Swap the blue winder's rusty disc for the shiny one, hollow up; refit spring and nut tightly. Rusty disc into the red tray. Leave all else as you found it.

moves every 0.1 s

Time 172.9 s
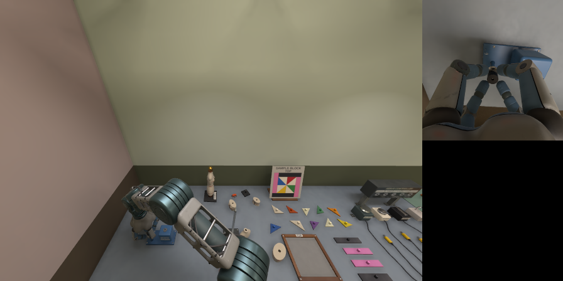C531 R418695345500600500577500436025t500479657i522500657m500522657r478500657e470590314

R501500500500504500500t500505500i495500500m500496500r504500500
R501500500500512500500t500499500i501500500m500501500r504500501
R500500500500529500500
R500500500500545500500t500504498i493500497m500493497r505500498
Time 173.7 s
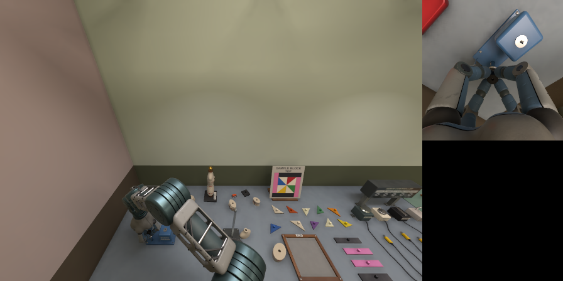C531 R418695345500600500490500401016t500483657i518500657m500517656r483500657e468588313

R501499500500554500500
R501499500500554500500
R501499500500555500500
R501499500500555500500
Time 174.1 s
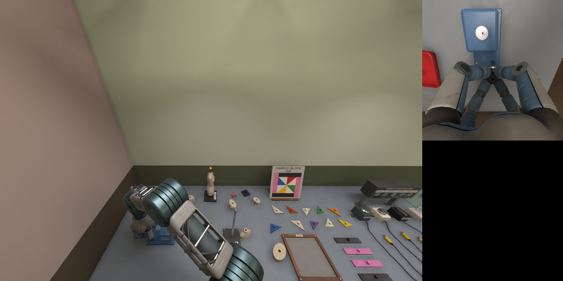C531 R418695345500600500422500437016t500483656i518500657m500517656r483500656e467588312

R501499500500555500500
R501499500500554500500
R500499500500554500500
R500499499500555500500
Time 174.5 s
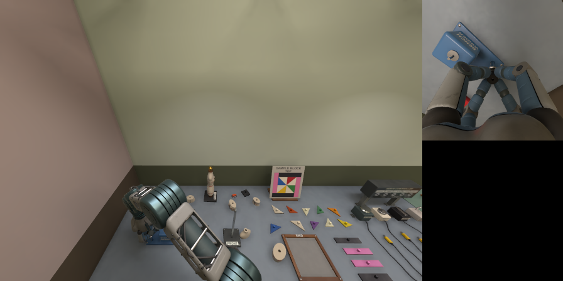C531 R418695345500600500401500512015t500483656i518500657m500517656r483500656e465587310

R500499499500555500500
R500499500500554500500
R500499500500554500500
R500499500500555500500e496500493
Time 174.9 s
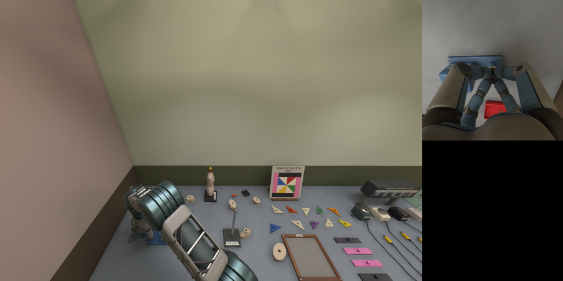C531 R418695345500600500439500579015t500483656i518500657m500517656r483500656e464587309

R500499500500555500500
R500499500500554500500
R500499500500554501500
R500499500501555500500
